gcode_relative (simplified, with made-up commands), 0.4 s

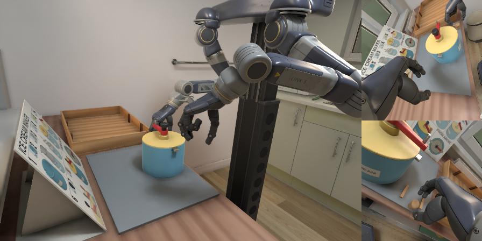R 345 -125 71, -1 0 -100, 100 1 -1, 42, tips 15 18 125, 24 75 126, 6 76 126, -10 40 66, -22 39 60. L 428 249 218, 0 0 -100, -50 87 0, 41, tips 15 -19 124, 23 -75 126, 6 -75 125, -10 -40 66, -21 -39 60. Base. Camera 772 688 445, -51 -80 -31, -85 52 5

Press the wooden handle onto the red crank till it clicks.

T1 G91 G1 X0.8 Y-1.1 Z-0.5 A0.0 B0.0 C0.0 S42.4
